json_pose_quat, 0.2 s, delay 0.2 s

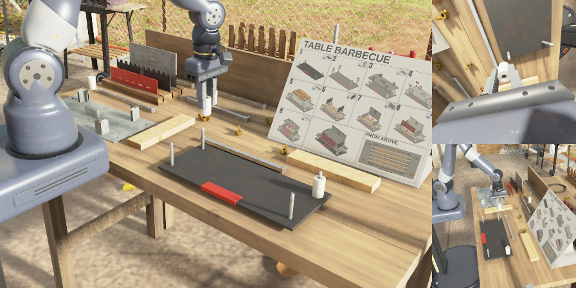R 426 -158 146, 1 0 -100, -100 1 -1, 24. Base. Camera -414 -871 582, 70 56 -45, 63 -77 2
{"arm": {"position": [0.426, -0.158, 0.146], "rotation": [0.004, -0.703, 0.712, -0.002], "gripper": 0.024}, "base": [0.000, 0.000, 0.000]}

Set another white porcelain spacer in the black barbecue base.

{"arm": {"position": [0.410, -0.164, 0.130], "rotation": [0.001, -0.703, 0.711, 0.000], "gripper": 0.000}}
